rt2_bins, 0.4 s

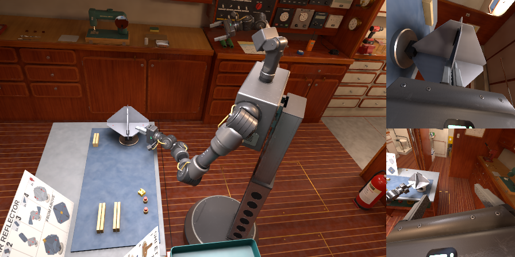R 462 -451 1417, 81 48 -35, 58 -74 34, 110. L 645 130 970, 100 -3 0, 0 0 100, 1. Base. Camera -5 1141 2018, 23 -73 -64, -91 -40 13

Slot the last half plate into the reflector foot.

0 128 128 128 128 128 128 0 130 129 128 128 128 128 215 128 128 128
